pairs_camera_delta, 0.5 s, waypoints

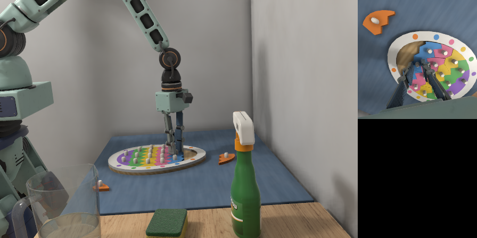R -10 88 1152, 7 97 22, -63 21 -75, 25. Base. Camera 373, -6 -98 -21

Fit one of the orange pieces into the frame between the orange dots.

position x=+27 y=-27 z=-12 rotation rx=-0.4 ry=-5.6 rz=-1.3 | base forward=+0 left=+0 turn_left=+0.0
